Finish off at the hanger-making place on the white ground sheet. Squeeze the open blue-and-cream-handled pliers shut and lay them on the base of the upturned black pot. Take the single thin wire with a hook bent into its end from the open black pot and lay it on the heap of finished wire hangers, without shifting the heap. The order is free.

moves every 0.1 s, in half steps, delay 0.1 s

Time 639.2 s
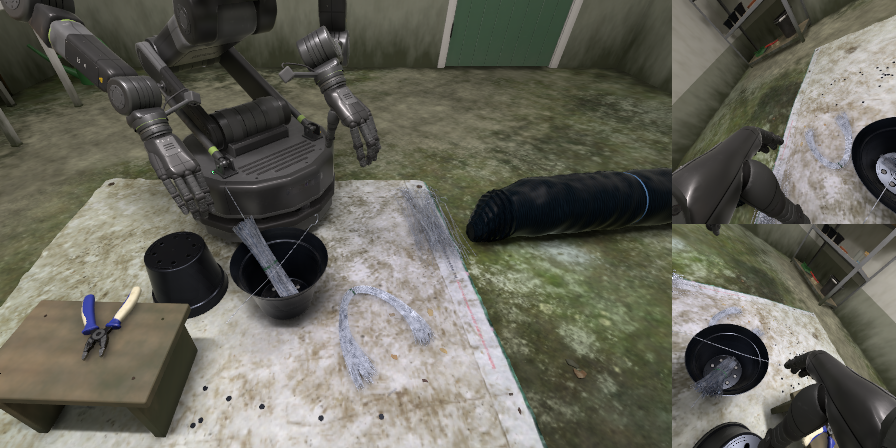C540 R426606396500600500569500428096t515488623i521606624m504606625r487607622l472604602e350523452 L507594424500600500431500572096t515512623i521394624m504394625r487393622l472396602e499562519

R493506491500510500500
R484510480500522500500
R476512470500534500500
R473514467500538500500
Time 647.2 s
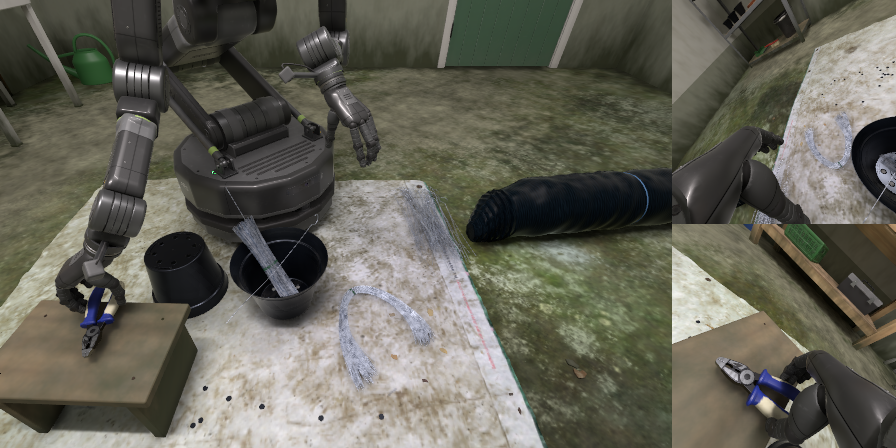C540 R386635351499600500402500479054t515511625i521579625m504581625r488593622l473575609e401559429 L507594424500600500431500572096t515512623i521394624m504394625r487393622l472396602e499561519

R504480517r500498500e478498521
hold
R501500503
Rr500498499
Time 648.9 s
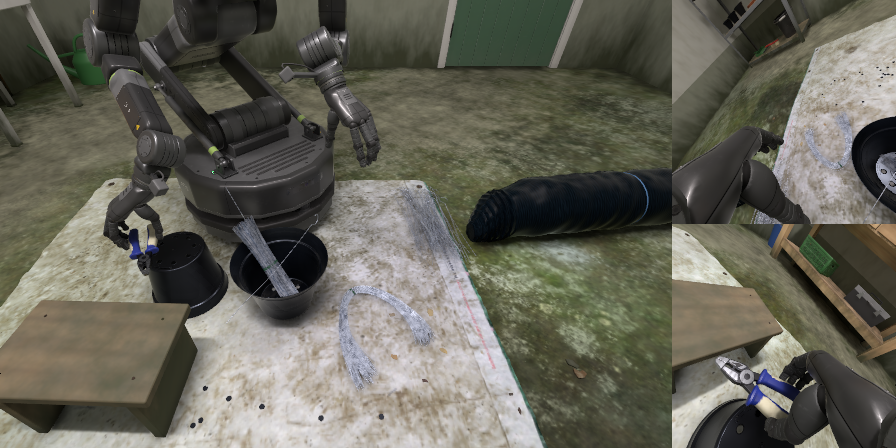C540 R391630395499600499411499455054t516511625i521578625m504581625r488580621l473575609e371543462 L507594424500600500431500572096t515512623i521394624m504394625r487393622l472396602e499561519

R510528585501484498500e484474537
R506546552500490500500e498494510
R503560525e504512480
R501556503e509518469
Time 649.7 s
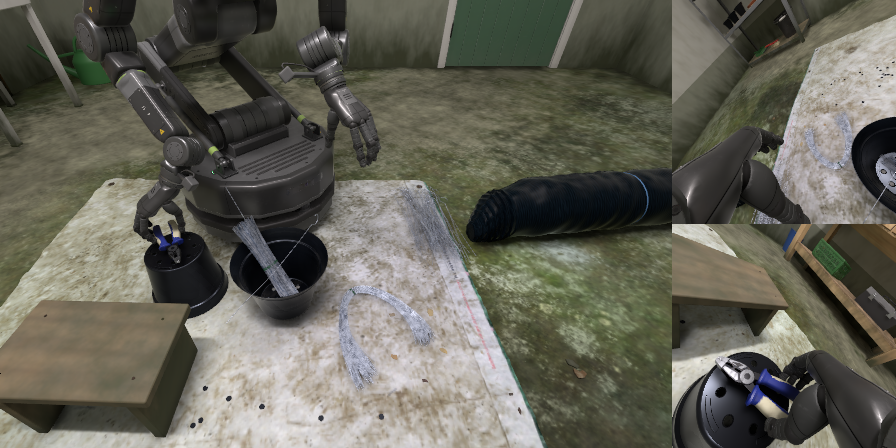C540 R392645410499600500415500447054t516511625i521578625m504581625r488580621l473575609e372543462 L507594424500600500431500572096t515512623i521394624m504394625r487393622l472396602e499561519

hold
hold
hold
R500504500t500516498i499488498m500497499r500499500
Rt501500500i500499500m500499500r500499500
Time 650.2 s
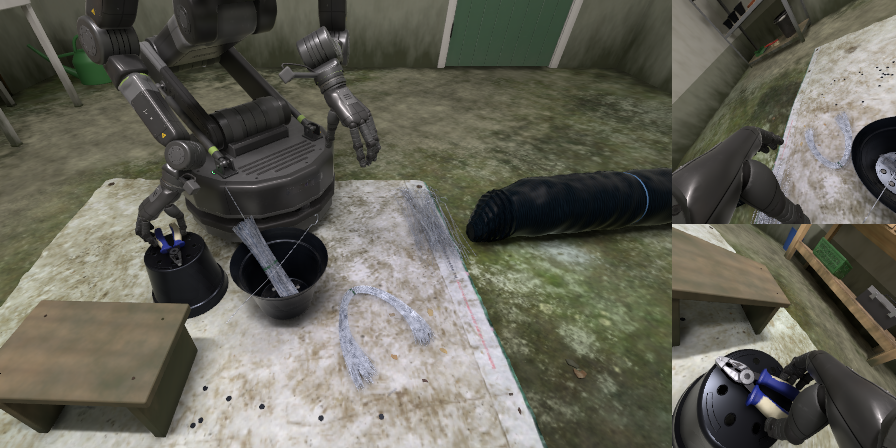C540 R392646410499600500415500447054t516510625i521579625m504581625r488580621l473575609e373544462 L507594424500600500431500572096t515512623i521394624m504394625r487393622l472396602e499561519

Rt500499500i500501500m500501500r500501500l500501500
Rt500499500i500502500m500502500r500502500l500502500
Rt500499500i500502500m500503500r500503500l500503500
Rt500498500i500503500m500503500r500504500l500504500
Rt500494500i500508500m500507500r500507500l500511500
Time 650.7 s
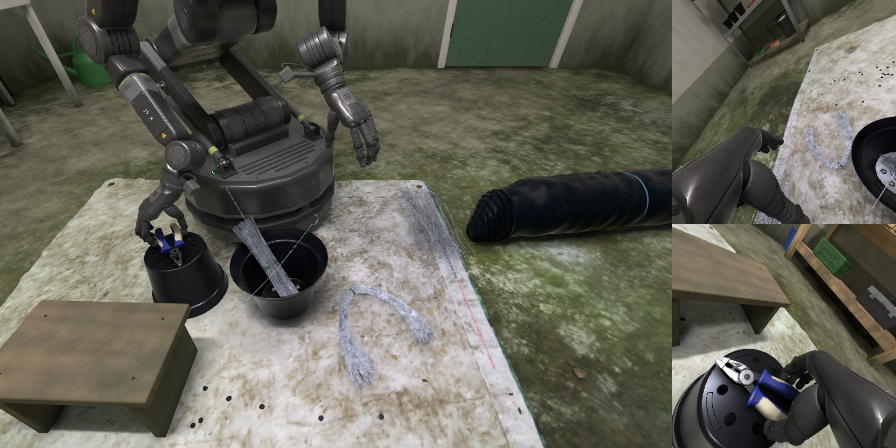C540 R393646410499600500415500447060t516508625i521581625m504584625r488582621l472577609e373544462 L507594424500600500431500572096t515512623i521394624m504394625r487393622l472396602e499561519

Rt499496500i500507500m500504500l500512500
Rt499499500
hold
R499490497t500497500i500504500m500504500r500504501l500504498
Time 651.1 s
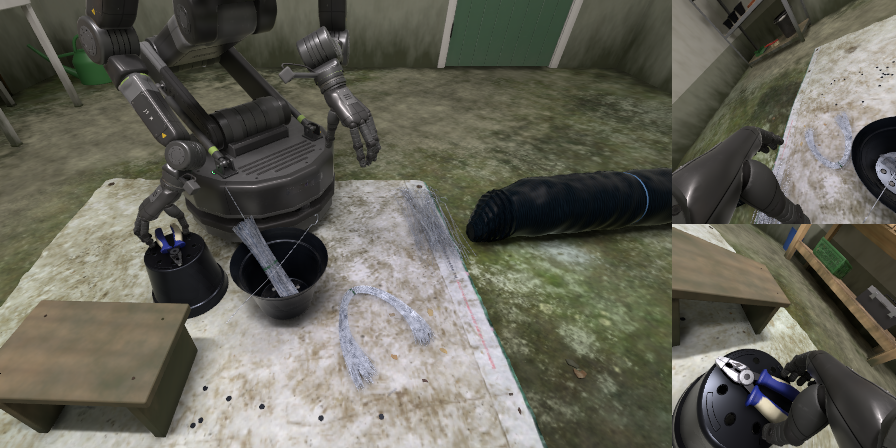C540 R393646410499600500415500447069t515504625i521588625m504588625r488588621l472590609e373544462 L507594424500600500431500572096t515512623i521394624m504394625r487393622l472396602e499561519

R499470497t500497500i500504500
R494442498
R486418496e453456515
R472408488e441446510
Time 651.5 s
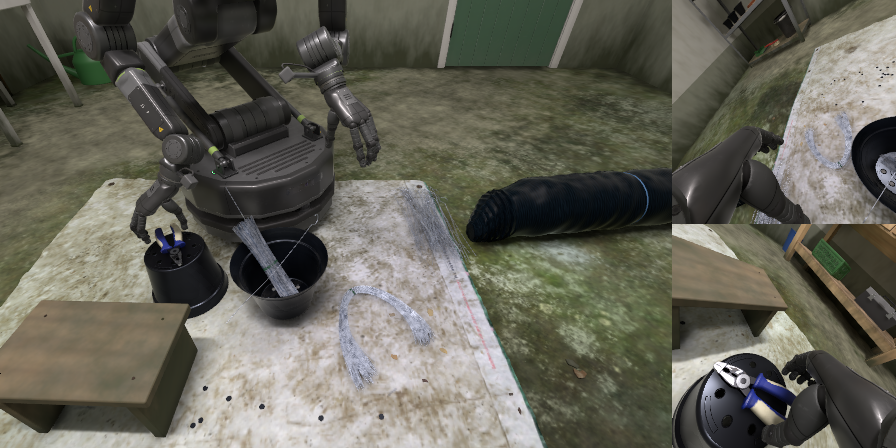C540 R392638410500600500415500447075t515501625i521592626m504592625r488592622l473591609e368539464 L507594424500600500431500572096t515512623i521394624m504394625r487393622l472396602e499561519

R458410482e439440505
R453426482e447442502
R459446485
R473470491
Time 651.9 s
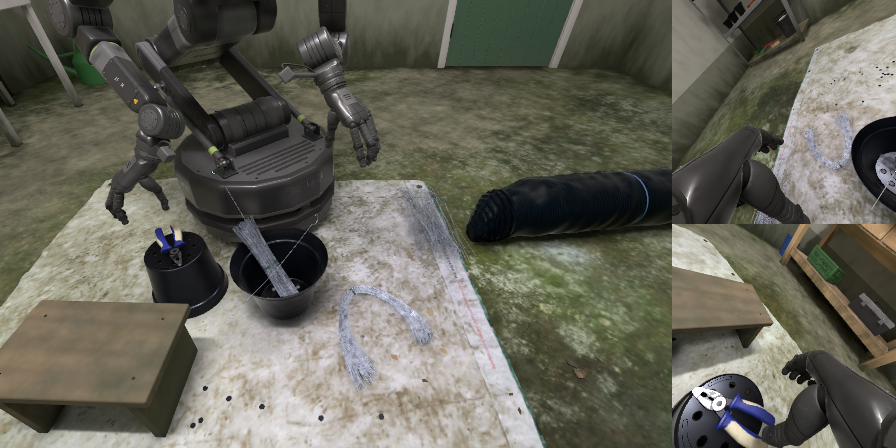C540 R384621407500600500415500447076t515501625i521592626m504592625r488592622l473591609e358529465 L507594424500600500431500572096t515512623i521394624m504394625r487393622l472396602e499561519

R487488495
hold
hold
hold
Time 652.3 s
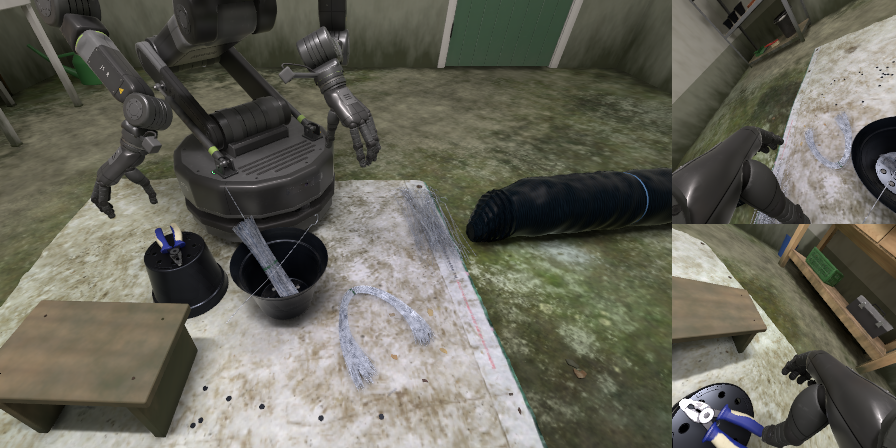C540 R382618406499600500415500447076t515501625i521592626m504592625r488592622l473591609e356527465 L507594424500600500431500572096t515512623i521394624m504394625r487393622l472396602e499561519

hold
Li501500500r500508501l500501501
Li502500500m501500500r500538496l502520507
Lm502500500r502563471l505552498
Li502500500r502554450l507563471
Lr502528451l505542452
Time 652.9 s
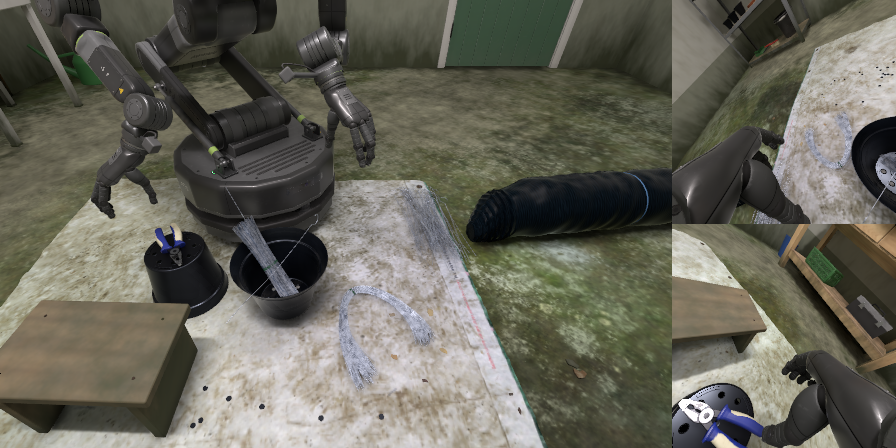C540 R382618406499600500415500447076t515501625i521592626m504592625r488592622l473591609e357527465 L507594424500600500431500572096t515512623i523395624m506394625r489455595l477447600e499561519

Lr501505472
Ll500500482
Lr500499497
L493512495499498502500t500495501i500508501m500506500r500500499l501500498
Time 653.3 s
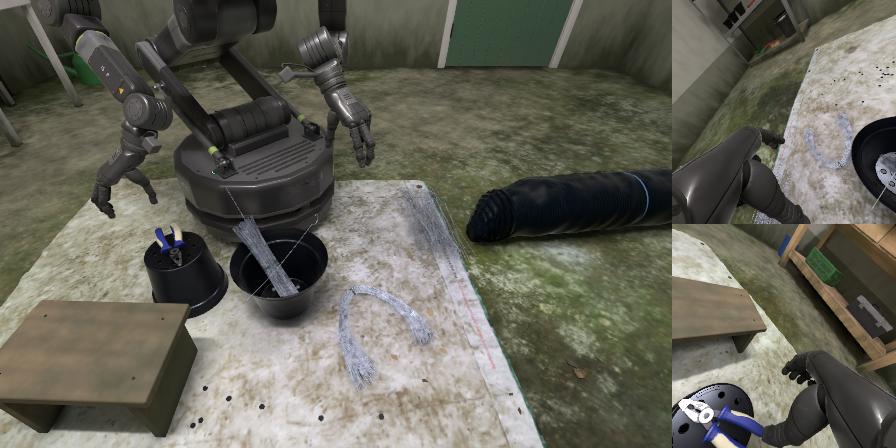C540 R382619406499600500415500447076t515501625i521592625m504592625r488592622l473591609e357527465 L507594424500600500431500572096t515512623i524395624m506394625r490460567l478461561e499561519

L481530490500494504500t500489501i500514501m500511500r500500499
L463554484498488510500t500489501i500514501m500512500
L448576478496484514500t500487500i500511500m500512500e464502487
L437592474496480516500t500488500i500511500m500512500e484502476
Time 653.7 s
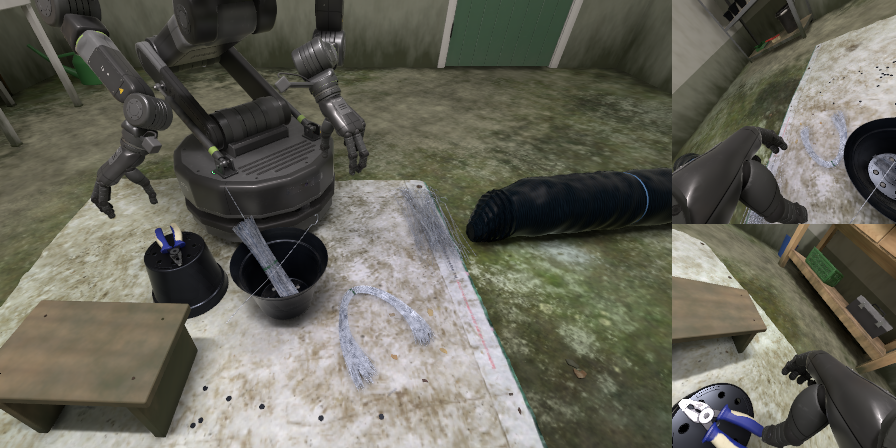C540 R382619406499600500415500447076t515501625i521592626m504592625r488592622l473591609e357527465 L501602421494600498426497567076t515500624i524410626m506407625r490460566l479461560e494561517

L432598471495478517500t500487500i500511500m500512500e509500463
L433598469495476517500t500487500i500511500m500512500e522498453
L434598472495476517500t500488500i500512500m500512500e519496445
L435596473495478517500t500490500i500512500m500512500e515494439
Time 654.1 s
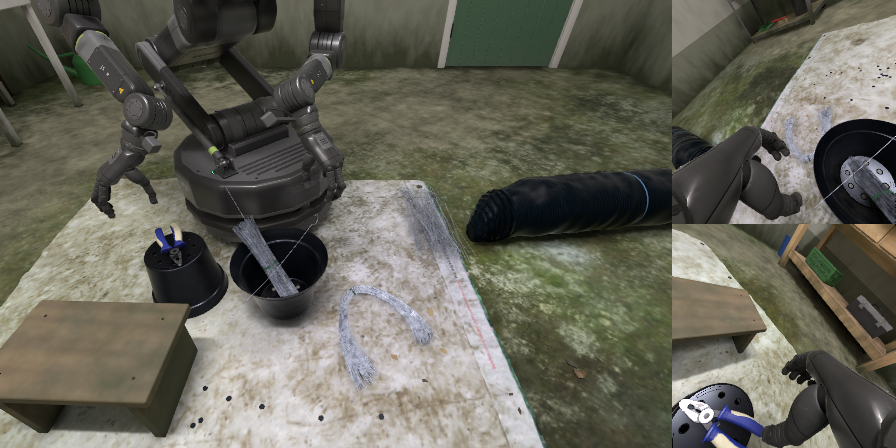C540 R382619406499600500415500447076t515501625i521592626m504592625r488592622l473591609e356527465 L487621415484599493417490556046t515484624i524424626m506422625r490460566l479461560e496561508

L441588475495480517500t500491500i500506500m500512500e512488436
L450576479496484516500t500491500i500506500m500505500e507486438
L461560484497486512500t500497500m500504500e501486446
L476538490t500497500e497492466
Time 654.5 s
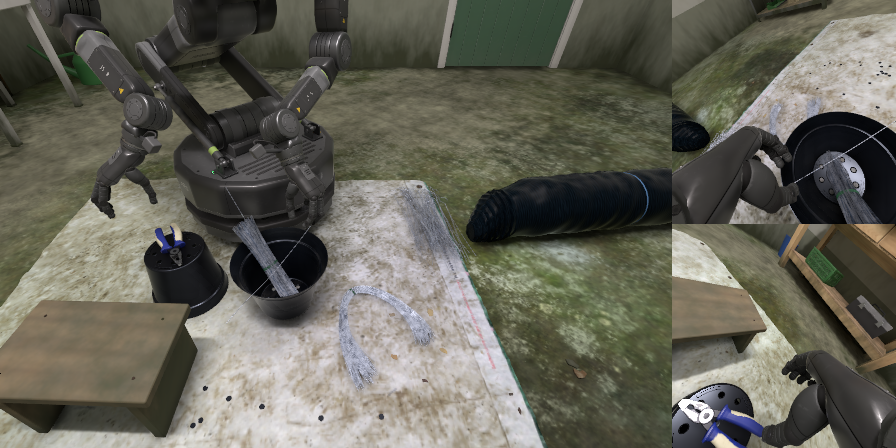C540 R382618406499600500415500447076t515501625i521592626m504592625r488592622l473591609e356527465 L477636411476596488413484546027t515474624i524433626m506432625r490460566l479461560e498559496

L487518495498496504500t500498499i500503499m500503499l500500499e498496484
L496506498t501492498i499504498m500505498r500500498l500500498
Lt500499500i500500499m500501500r501500500l500499500
Li500498501r500500501
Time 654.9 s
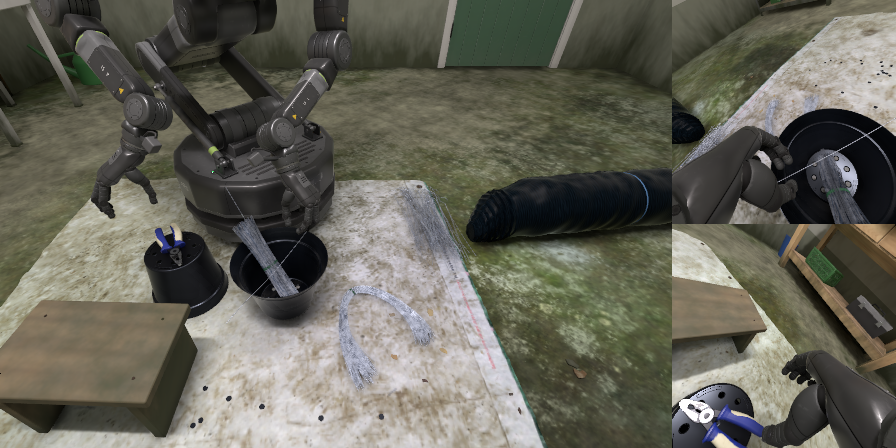C540 R382618406499600500415500447076t515501625i521592626m504592625r488592622l473591609e356527465 L476638410475596487412483545019t516470623i523437624m506436624r490460565l479461559e497558494

Lr500500501l500500501
hold
L501506498
hold
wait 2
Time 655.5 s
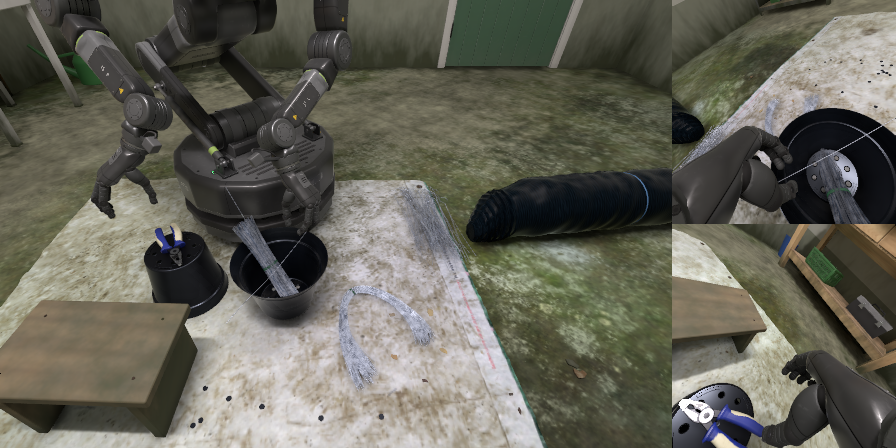C540 R382618406499600500415500447076t515501625i521592626m504592625r488592622l473591609e357527465 L476638410475596487412483545023t515472624i524434626m506435625r490460566l478461560e497558494

hold
Le515498489
Le531494478
Le540490471
Le538490471
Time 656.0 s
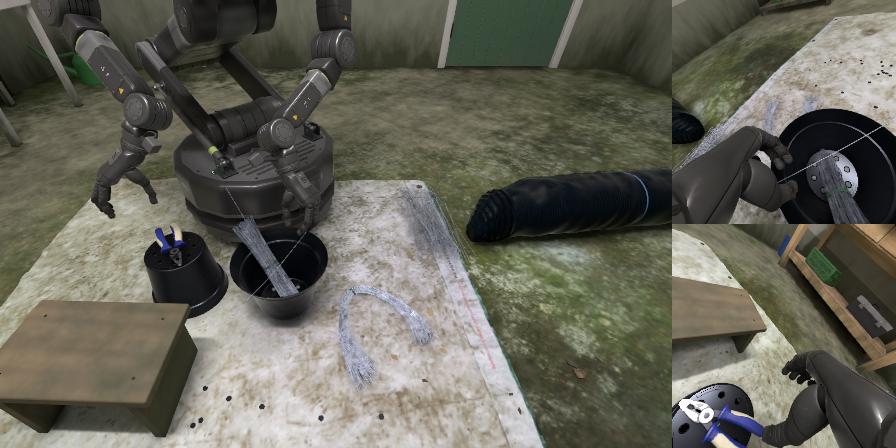C540 R382618406499600500415500447076t515501625i521592626m504592625r488592622l473591609e356527465 L476638410475596487412483545023t515472624i524434626m506435625r490460566l478461560e502557491

Le536488467
L500508500e531486468
L503524499502498501500e509488473
L503544499e483494480
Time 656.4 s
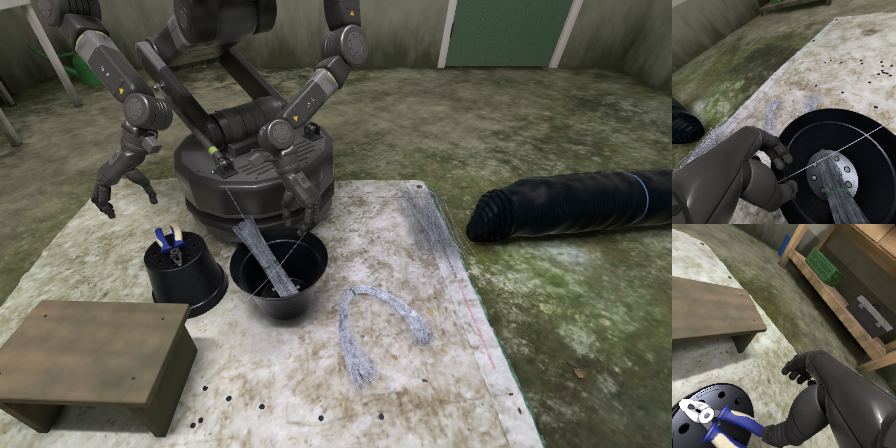C540 R382618406499600500415500447076t515501625i521592626m504592625r488592622l473591609e356527465 L476639410475596487412483544023t515472624i524434626m506435625r490460566l478461560e507554485

L503556499e464496483
L501558498500498500500e456494481
L500552500e455492479
L500544500e460488477
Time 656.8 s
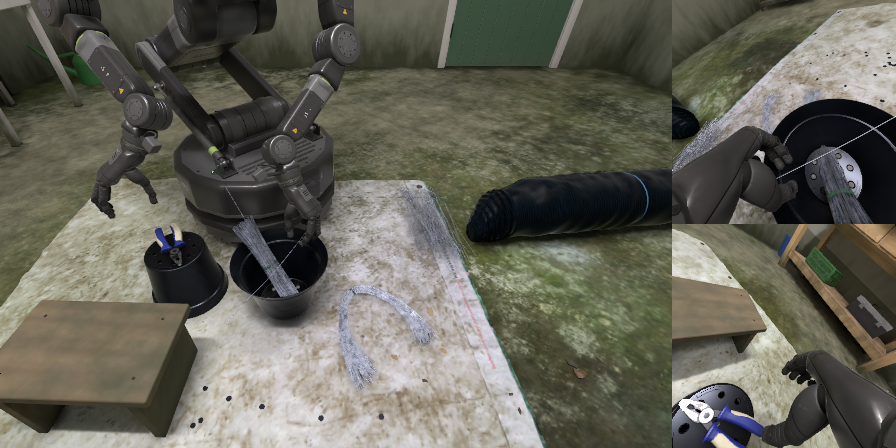C540 R382618406499600500415500447076t515501625i521592626m504592625r488592622l473591609e356527465 L476649410475596487411483543023t515472624i524434626m506435625r490460566l478461560e502553482

L501528498
hold
hold
Lt500497500i500504500m500503500
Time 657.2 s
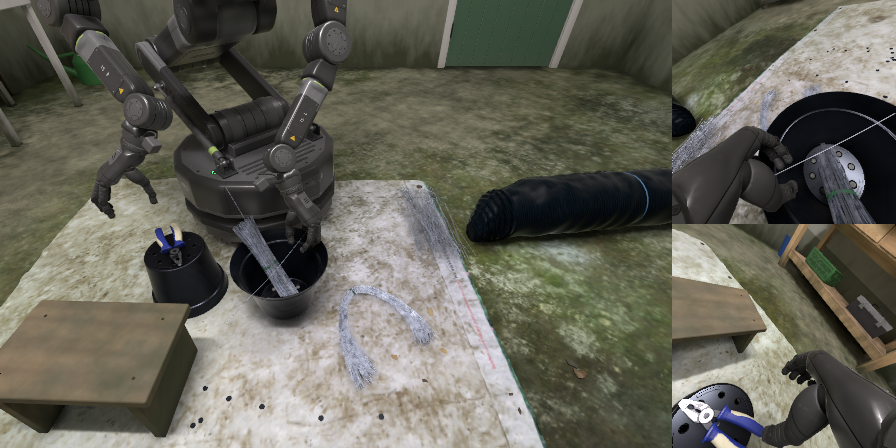C540 R382618406499600500415500447076t515501625i521592626m504592625r488592622l473591609e356527465 L476653410475596487411483543023t515472624i524434626m506435625r490460566l478461560e496552478

Lt500495500i500506500m500505500
Lt500495500i500507500
Lt500496500i500507499m501505500
Lt500496500i500507499m501505500
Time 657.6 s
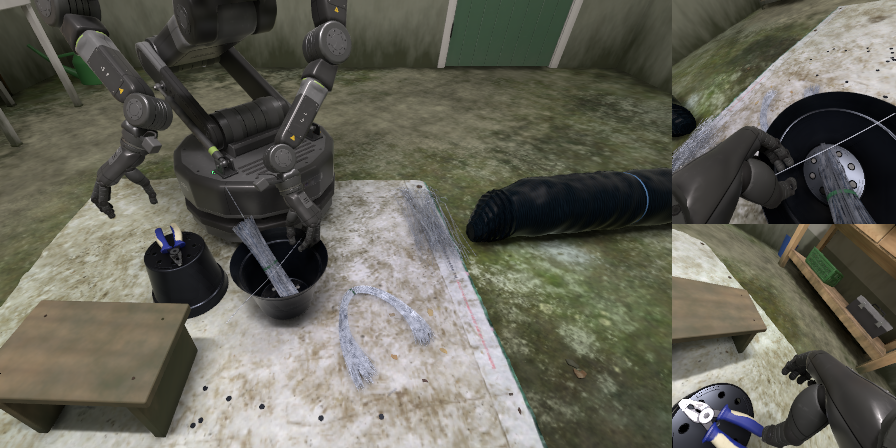C540 R382618406499600500415500447076t515501625i521592625m504592625r488592622l473591609e356527465 L476653410475596487411483543013t515468624i524441626m506439625r490460566l478461560e496552479

Lt500496500i500506500m500505500
Lt500496500i500505500m500505500
L500504500t500496500i500504500m500505500
Lt500496500m500505500
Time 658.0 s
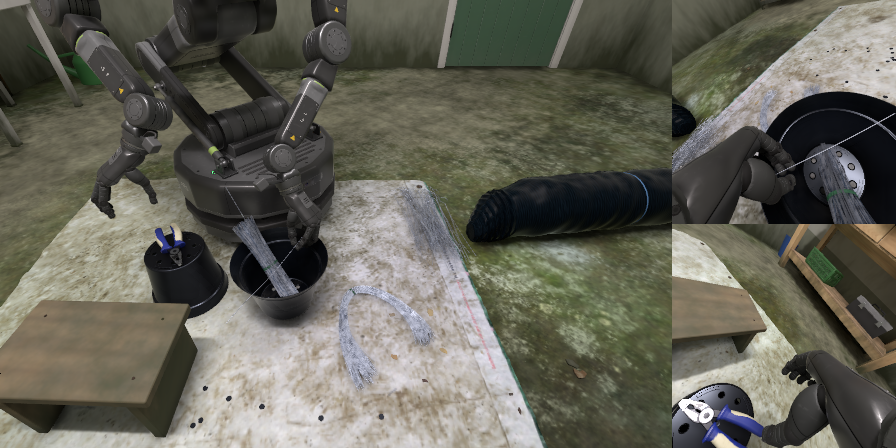C540 R382618406499600500415500447076t515501625i521592625m504592625r488592622l473591609e356527465 L476653410475596487411483543002t515463624i524448626m506445625r490460566l478461560e496552479

Lt500496500
Lt499495500i500504499m500506500
Lt499495500
Lt500494500
